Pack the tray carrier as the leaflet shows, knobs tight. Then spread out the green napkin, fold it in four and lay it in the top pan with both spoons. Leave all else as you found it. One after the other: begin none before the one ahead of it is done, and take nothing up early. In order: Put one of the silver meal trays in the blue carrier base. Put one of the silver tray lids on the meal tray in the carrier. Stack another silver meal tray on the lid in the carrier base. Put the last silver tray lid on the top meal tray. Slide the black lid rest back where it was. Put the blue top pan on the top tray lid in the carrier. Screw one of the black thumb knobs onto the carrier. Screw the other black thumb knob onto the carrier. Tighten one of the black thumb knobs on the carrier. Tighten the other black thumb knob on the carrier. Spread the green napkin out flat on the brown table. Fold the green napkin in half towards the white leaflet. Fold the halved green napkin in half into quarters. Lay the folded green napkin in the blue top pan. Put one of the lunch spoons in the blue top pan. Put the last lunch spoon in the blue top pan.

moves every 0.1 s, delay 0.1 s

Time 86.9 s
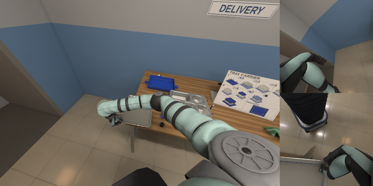C542 R477647339557564552453577457001t513533603i518546605m506546605e531580326 L386535287500600500546500411081t513510603i518411604m503410605e405494192 E473537

hold
R501497499
R501492500501500499500
R502486501503500497500
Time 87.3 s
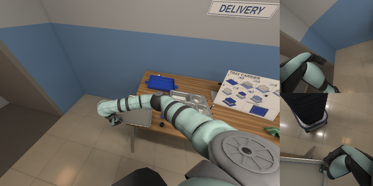C542 R477646339557563552453578458000t513533603i518546605m503546605e531579326 L386535287500600500546500411081t513510603i518411604m503410605e405494192 E473537

R502480501504500495500
R502475502505500494500
R502473502507500493500
R504472503508500492500
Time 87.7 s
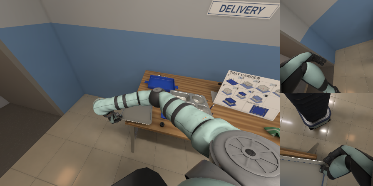C542 R478636340563553557461585465000t512533603i518544604m503546604e528572327 L386535287500600500546500411081t513510603i518411604m503410605e405494192 E473537

R505470504509500490500
R506468505511500488500
R507468505512500487500
R508468505512500486500t506530483i498484491m501492496
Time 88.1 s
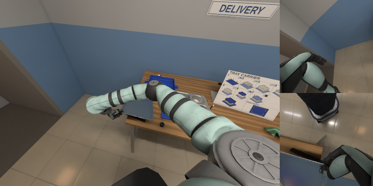C542 R480622343569532565476595479000t512532604i518542604m503544603e522562327 L386535287500600500546500411081t513510603i518411604m503410605e405494192 E473537

R507467504510501488500
R505465502508501491500
R501462499506500494500
R499459497
